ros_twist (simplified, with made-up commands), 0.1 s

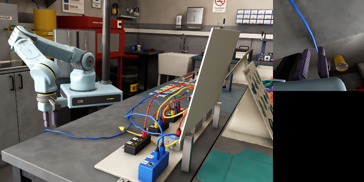R 586 -261 36, 1 1 -100, 44 -90 0, 20. Camera 1506 -349 393, -87 43 -24, 43 90 4

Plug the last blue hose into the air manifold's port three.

twist: {linear: {x: 0.004, y: 0.009, z: -0.030}, angular: {x: 0.00, y: 0.00, z: 0.00}}
gripper: {position: 0.020}
